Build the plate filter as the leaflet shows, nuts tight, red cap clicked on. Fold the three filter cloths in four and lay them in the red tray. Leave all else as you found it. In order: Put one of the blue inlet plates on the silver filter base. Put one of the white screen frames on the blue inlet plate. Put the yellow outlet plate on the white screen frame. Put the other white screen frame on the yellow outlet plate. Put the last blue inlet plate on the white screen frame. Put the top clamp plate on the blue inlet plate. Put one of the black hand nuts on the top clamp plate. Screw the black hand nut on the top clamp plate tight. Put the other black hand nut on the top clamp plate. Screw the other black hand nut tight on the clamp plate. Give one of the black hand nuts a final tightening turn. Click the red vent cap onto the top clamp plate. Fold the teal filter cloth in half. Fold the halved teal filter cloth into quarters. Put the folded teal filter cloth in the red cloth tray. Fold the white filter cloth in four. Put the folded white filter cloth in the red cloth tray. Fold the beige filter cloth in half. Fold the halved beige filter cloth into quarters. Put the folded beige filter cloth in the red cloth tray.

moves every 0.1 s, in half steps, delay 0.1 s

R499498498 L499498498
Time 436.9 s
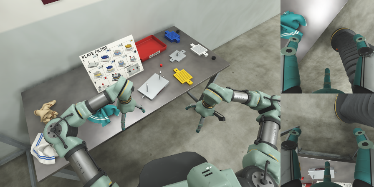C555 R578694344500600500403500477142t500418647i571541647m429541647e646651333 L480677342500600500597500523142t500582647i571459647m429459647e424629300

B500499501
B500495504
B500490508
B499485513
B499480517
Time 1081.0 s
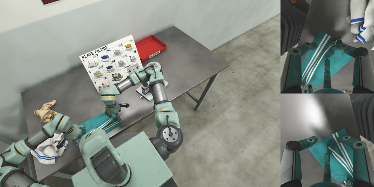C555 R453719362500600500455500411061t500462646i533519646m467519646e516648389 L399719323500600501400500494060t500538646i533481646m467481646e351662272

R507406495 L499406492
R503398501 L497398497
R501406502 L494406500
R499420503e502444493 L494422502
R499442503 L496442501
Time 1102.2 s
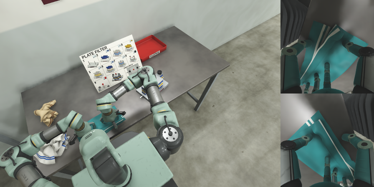C555 R447726354500600500454500411088t500448647i545526646m455526647e507653388 L410726333500600501400500493089t500553647i546474646m455473647e359668286

R496502544499506498500e507496502 L492502548500506500500m498501500
R498502535 L493502537
R499502526 L495502527
R499502515 L497502516i499500501
Rm500498500 L499502509
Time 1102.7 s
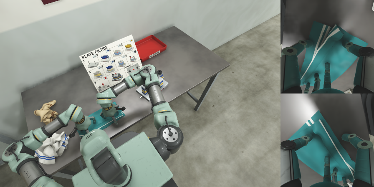C555 R446726362499600500451500413088t500448647i545526646m454526647e509652388 L409726341500600501400500496088t500552646i545474646m454474647e361667289

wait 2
Rm500499500 Li499500500
hold
Lt500499501
Rt500499499 Lm500499500
hold
Rm500500501
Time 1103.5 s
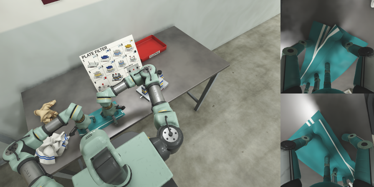C555 R445726363500600500451500413089t500447646i545526646m455525646e509652388 L409726342500600500400500496088t500552647i545474647m455474647e361667290

R504502499499502498500
R504500499t500501501
R504496499
Lt500500499
R503494497
R504496494
R507496489
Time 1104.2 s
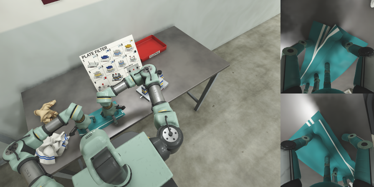C555 R446726362500600500450500413088t500448647i545526646m454526647e509652388 L409726342500600500400500496088t500552646i545474647m455474647e361667290

R509496484m501500499
R514496480
R516496475
R519498471
R519498471
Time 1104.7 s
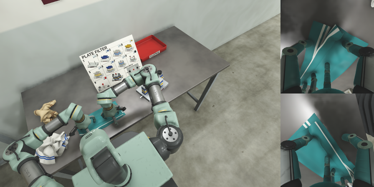C555 R447726360500600500450500413088t500448647i545526646m455526646e510652388 L409726342501600500400501496088t500552646i545474647m455474647e361667290

R521498471 Lt500500501
R519498471
R519498471 Lm500500501
R517498472
R516498475
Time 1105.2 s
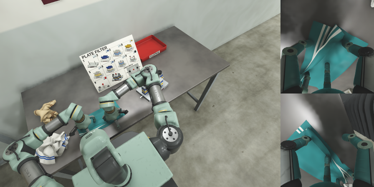C555 R451726354500600500450500413088t500448647i545526646m455526646e510653388 L409726342500600500400500496088t500552647i545474647m455474647e361667290

R516498475
R517498477
R515498477 Li499501500
R514498480
R511498483 Lt500501500m500500499
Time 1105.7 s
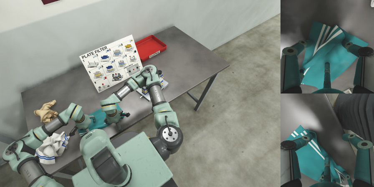C555 R454725349500600500450500413088t500448647i545526646m455526646e511653388 L409726342500600501400500496088t500552647i545474647m455474647e361667290

R510498486
R507498489 Lt500500499
hold
hold
hold
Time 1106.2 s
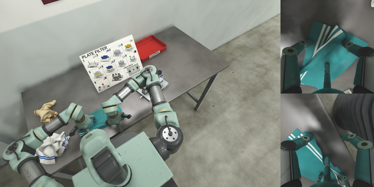C555 R456726347500600500450500413088t500448647i545526646m455526646e511654388 L409726342500600500400500496088t500552646i545474646m455474646e361667290

hold
Li499500500
Lt500500501i500499500m500499501
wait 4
R502496499
R503492503 Lm499500500
R504488505
R504486509
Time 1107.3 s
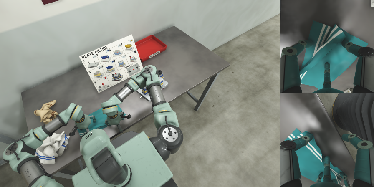C555 R456725347500600500450500413088t500448647i545526646m455526646e511654388 L409726342500600501400500496088t500552647i545474646m455474647e361667290

R501488515
R499492520 Li500500501
R497496525
R497498525
R497500520 Li501500500
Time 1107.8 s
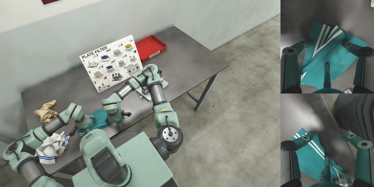C555 R456724351500600500450500413088t500448647i545526646m455526646e513652389 L409726342500600501400500496088t500552647i545474647m455474647e361667290

R497504514
R498508507
R499512503
R500514500
R500512500 Lt500500499
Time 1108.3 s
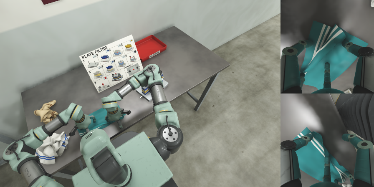C555 R455725354500600500450500413088t500448647i545526646m455526646e514653389 L409726342500600501400500496088t500552647i545474647m455474647e361667290

hold
Rm499500501
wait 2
L501498497t500500501
Rm498501501 L501496497
hold
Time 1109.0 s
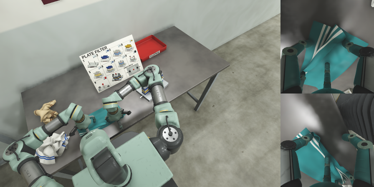C555 R455726354499600500450500413087t500448647i545526646m456526646e514654389 L409726342501600500400501496089t500552647i545474647m455474647e361667290

L502496495
Rm497501501 L505496492
L510496486m501500500
L512496481
L514498475
Rt500499499m497500501 L515498473
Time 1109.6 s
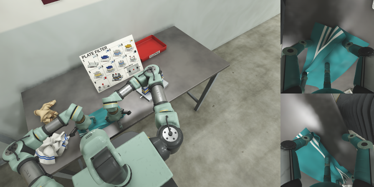C555 R455726354499600500450500413088t500448647i545526646m456526646e514653389 L410726340500600500400500496089t500552647i545474647m455474647e361667289

L516498470
L518498469
Rt500500501m497501501 L518498468
L518498469
L518498469
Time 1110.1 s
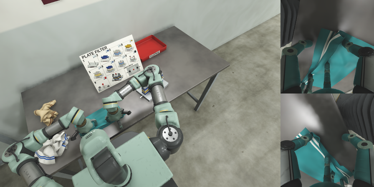C555 R455726354499600500450500413088t500447646i545526646m455526647e514654389 L413726334500600501400500496088t500552647i545474647m455474647e360668288

Rm497501501 L517498472
L517498472
Rm497501501 L516498475
Rt500501499 L516498475
L514498475
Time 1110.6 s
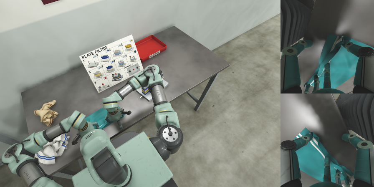C555 R455726354499600500450500413089t500448647i545526646m455526647e514653389 L416726330500600501400500496088t500552647i545474647m455474647e360669287

L514498475
L514498475
L514498475
Rm497501500 L512498476
L511498479
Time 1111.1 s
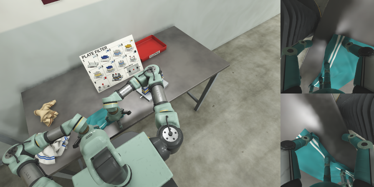C555 R455726354499600500450500413088t500449646i545526646m455526647e514653389 L419726325500600501400500496088t500552647i545474647m455474647e360670287

L509498484
L508498488
R501504497 L505498492
hold
Rt500499501m499500501
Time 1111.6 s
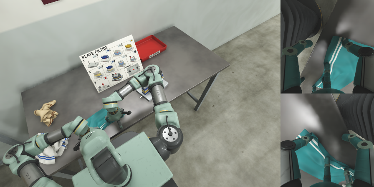C555 R455726354499600500450500413089t500449646i545526646m454526646e514654389 L420726322500600501400500496088t500552647i545474647m455474647e360671286

hold
hold
hold
hold
Lm500500499
Rm499500500 L500500500
Rt500500499
hold
Rm500500501 Lm500500501
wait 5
Rm500500501
hold
Rm501501501
R504496499t500492501i507504501m493505501 L501490497t500509500i507496500m491495500
R505480496t500484500i514508500m484510500 L503478497t500519499i514492500m483490499
R503460497501498497500m481512499 L500458496500502500500t500519499m481489499
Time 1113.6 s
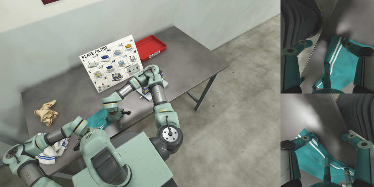C555 R455726354499600500450500413095t500444647i548528647m453527647e514653389 L420726322500600500400501496096t500557647i548472647m451472647e360670286

R500436496501494497500t500491500m484510498 L499440496500504500500t500509499m491495499
R497422499500488500500m497502499 L484424502500508500500t500501500m499500500
R493414503500480500500m503498500 L462412508500514500500t500497500m503502500
R487416511500476500500e496430495 L435408516498518501500
R480420516499472498500m503497500e492434495 L413408520500520500500t500499500
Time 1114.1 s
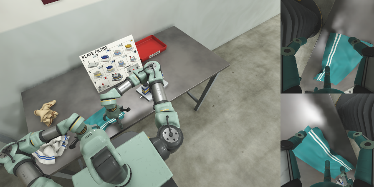C555 R454714354500600500456500410122t500432647i559534646m439536646e514643389 L417713323500600501400500501121t500568646i559466647m440466646e357660285

R476428520500468500500e488440492 L405416519500524500500
R474436521500464500500 L403424515500528500500
R473446519500460500500 L408432511500536500500
R474450521500456500500 L412438506501542502500
R474458521500456500500 L420446503501544502500
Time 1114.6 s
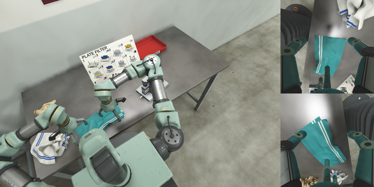C555 R450702358500600500475500403120t500432647i559534646m441534646e513634388 L401699326501600500401501516120t500568646i559466647m441466646e352648276

R476466520500458500500 L426456498501540502500
R480476516500466500500 L439466497500534500500
R485482512500474500500 L454476496500526500500
R490488508501482502500 L469484497500518500500
hold
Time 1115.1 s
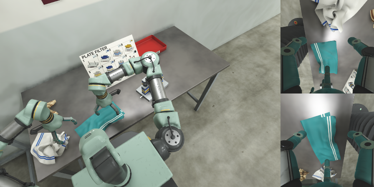C555 R445695362500600500503500400120t500432647i559534646m441534646e510628386 L386691326501600500409501542120t500568646i559466647m441466646e349639266

hold
hold
R502498499
hold
hold
hold
L504496499
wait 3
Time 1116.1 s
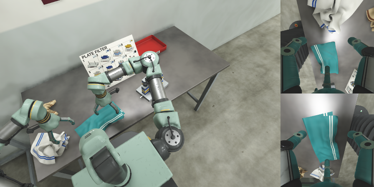C555 R444695362500600500506500400120t500432647i559534646m441534646e510628386 L384690326501600500411500545120t500568646i559466647m441466646e348639266

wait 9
Rt500514500i486492500m512493500
Rt500530502i480488501
Rt500523503i487492503
Rt500519503i491495504m504498500
Rt500518501i491495503
Rt500520500i488493502
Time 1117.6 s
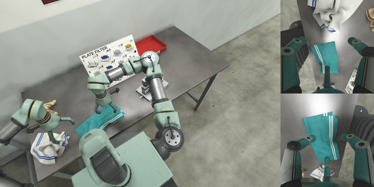C555 R444695362500600500506500400080t500460650i542524650m452527646e510628386 L384690326501600500411500545120t500568646i559466647m441466646e348639266

Rt500521497i486492500
Rt500520496i486492499
Ri486492498
Ri486492498
Rt500502500i487492498
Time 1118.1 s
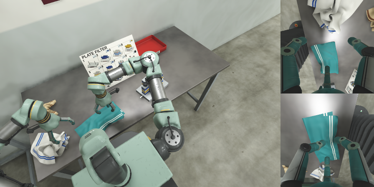C555 R444695362500600500506500400045t500489647i522513650m453527646e510628386 L384690326501600500411500545120t500568646i559466647m441466646e348639266

Ri488493497
hold
hold
R488510496500498500500
R472524494500494500500
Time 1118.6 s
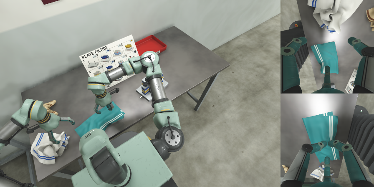C555 R444695362500600500506500400034t500490647i509505647m453527646e510628386 L384690326501600500411500545120t500568646i559466647m441466646e348639266

R452548491499488498500
R440566489499484498500 L502498499
R436586488500482500500
R440600489500480500500
R454602492501484502500
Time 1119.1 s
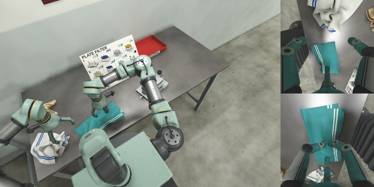C555 R435704361501600500513500401034t500490647i509505646m453527646e500634385 L384690326501600500411500545120t500568646i559466647m441466646e348639266

R470594494501488502500
R483576496
R492560497
R497540497
R502526499
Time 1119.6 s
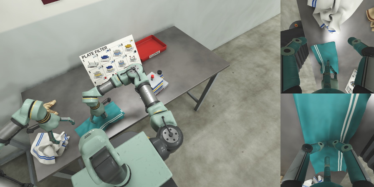C555 R429722360501600500520500402034t500490647i509505646m453527646e493646383 L384690326501600500411500545120t500568646i559466647m441466646e349639266

R502514499
R504508500
R502506499
R502504499
hold
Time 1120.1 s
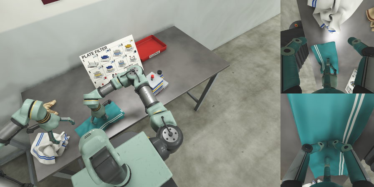C555 R428726360500600500520500402033t500491646i509505646m453527646e492649383 L384690326501600500411500545120t500568646i559466647m441466646e348639266

hold
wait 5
Rm516491500
hold
Rm515491500
Rm509495500
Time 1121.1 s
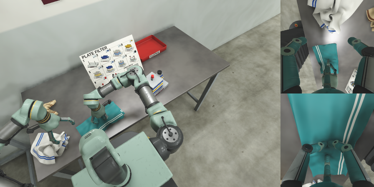C555 R428726359500600500521500402025t500491646i509505646m464521646e492649383 L384690326501600500411500545120t500568646i559466647m441466646e348639266

hold
hold
hold
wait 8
Rm508495502
hold
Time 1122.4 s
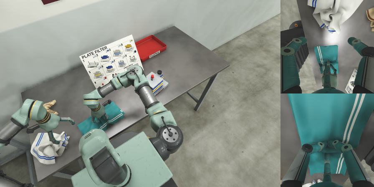C555 R428726359500600500520500402019t500491646i509505646m471517647e492649383 L384690326501600500411500545120t500568646i559466647m441466646e348639266

Rm508495502
Rm509495502
R506506500501500497500m509495501
Rm510495500
Rm512494498
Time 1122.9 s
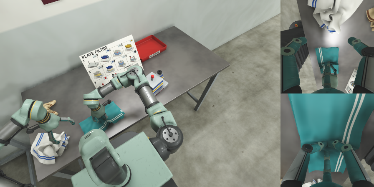C555 R428726359500600500521500402010t500490647i509505646m484509648e492649383 L384690326501600500411500545120t500568646i559466647m441466646e348639266

hold
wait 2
Rt500506499i495499500m503499498
hold
hold
Rt500500499i494498500m503499499
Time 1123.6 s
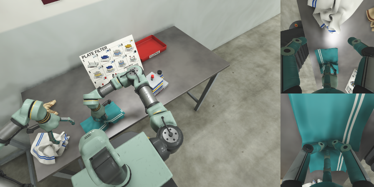C555 R428726359500600500521500402006t500492647i509503647m486508648e492648383 L384690326501600500411500545120t500568646i559466647m441466646e349639266

Rt500502499i497499498m504498498
Rt500514493i483491488m519489489
Rt500525484i471484474m532482476
Rt500531476i464480463m539478464
R504504499i465481464m537479466
Rt500529477
